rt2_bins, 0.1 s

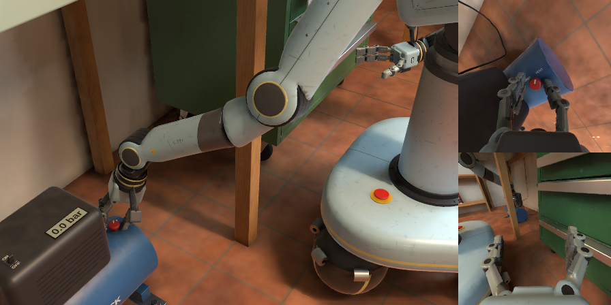R 278 -270 348, 55 83 -7, 83 -56 -3, 104. L 550 490 209, 30 19 -93, -61 -71 -34, 36. Camera -118 1021 1044, 44 -66 -61, -83 -56 0

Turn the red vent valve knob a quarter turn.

0 128 128 128 128 128 128 0 128 128 128 128 128 128 138
